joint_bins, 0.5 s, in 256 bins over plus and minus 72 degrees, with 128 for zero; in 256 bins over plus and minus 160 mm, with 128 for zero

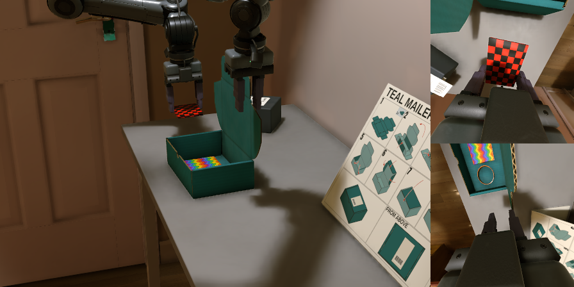R joints 57 38 -80 94 -76 -23 50, 436 -166 226, -1 10 -100, 100 1 -1, 30. L joints 10 24 -23 84 -75 -63 2, 395 228 110, 2 -1 -100, -100 5 -2, 68. Torso joints 728. Base. Camera -63 -1580 706, 27 90 -36, 95 -30 -4

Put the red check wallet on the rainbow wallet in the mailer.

132 125 125 119 132 132 123 81 131 107 113 125 136 111 141 170 129 128 128 128
